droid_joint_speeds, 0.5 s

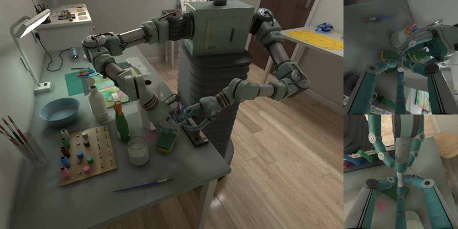R joints 79 71 -89 106 -89 76 -144, 430 -289 116, 0 53 -85, 87 -42 -27, 12, tips 0 -14 146, 13 7 146, -12 7 145. L joints 63 7 -79 98 -126 46 -9, 429 -246 140, 4 -86 -50, 12 -50 86, 22, tips 0 19 146, 16 -9 147, -17 -10 147. Torso joints 325. Base. Camera 970 -395 648, -75 14 -64, 18 98 0

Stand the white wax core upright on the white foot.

[0.00, 0.00, 0.00, 0.00, 0.00, 0.00, 0.00, 1.00, 0.000, 0.000, 0.000, 0.000, 0.000, 0.000, 0.000, 0.000, 0.000, 0.00, 0.00, 0.00, 0.00, 0.00, 0.00, 0.00, 1.00, 0.000, -0.010, 0.000, -0.007, 0.004, -0.001, 0.010, 0.005, 0.000, 0.000, 0.000, 0.000, 0.000]
